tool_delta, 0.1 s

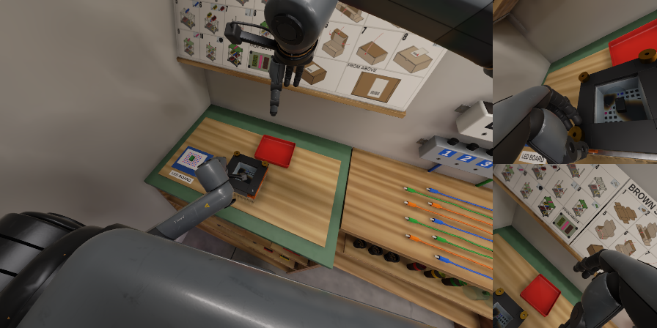R 77 260 378, 0 100 0, 27 0 96, 96, tips 17 -13 122, 29 106 123, 6 107 125, -18 107 121. L -92 611 353, 0 100 -1, 12 -1 -99, 27, tips 17 -25 123, 25 -68 124, 6 -70 124, -13 -42 57. Base. Head 16 56. Camera 714, 0 83 56, 100 0 0

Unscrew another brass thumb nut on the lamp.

R501499500500500500500 L498500497500500554508t500505500i500497501m500498500r500501505 B500500500 E500500
